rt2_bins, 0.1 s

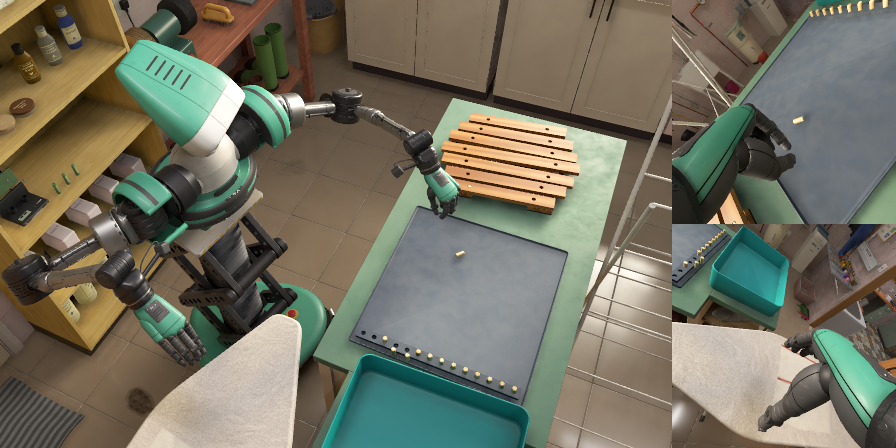R 342 -399 273, 0 0 -100, 100 0 0, 96, tips 15 -12 123, 21 106 124, 4 106 125, -12 107 122, -28 104 102. L 552 357 99, 2 -1 -100, -98 18 -3, 0, tips 15 -37 124, 16 -57 125, 6 -44 74, -10 -40 66, -21 -39 60. Base. Camera 1065 -677 1449, -42 48 -77, 80 60 -6

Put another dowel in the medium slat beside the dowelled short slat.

0 128 128 128 128 128 128 0 128 128 128 128 128 128 128 128 128 128 128 128 128 128 128 128 128 128 128 128 128 255 128 128 128 128 128 128 128 128 128 128 128 128 128 128 128 138 130 128
